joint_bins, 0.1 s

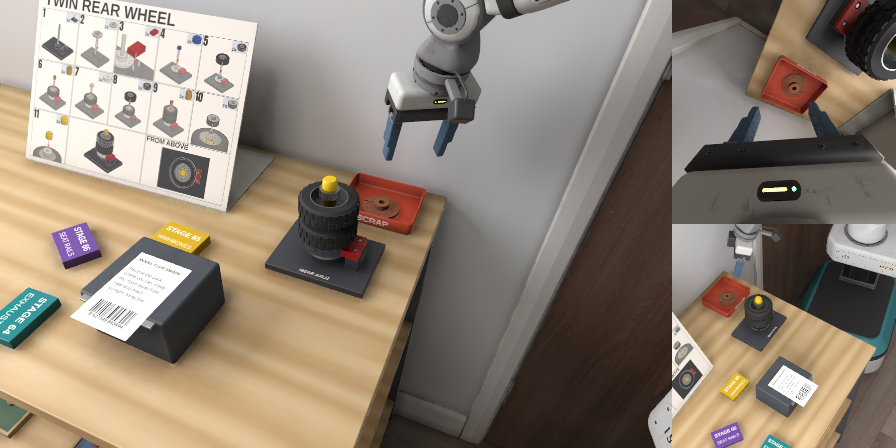R joints 31 21 99 -11 49 43, 524 -319 142, 10 -23 -97, 92 38 1, 70. Torso joints 317. Camera 553 304 492, 10 -77 -63, -99 -17 4

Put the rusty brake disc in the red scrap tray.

128 128 128 128 128 128 162 128
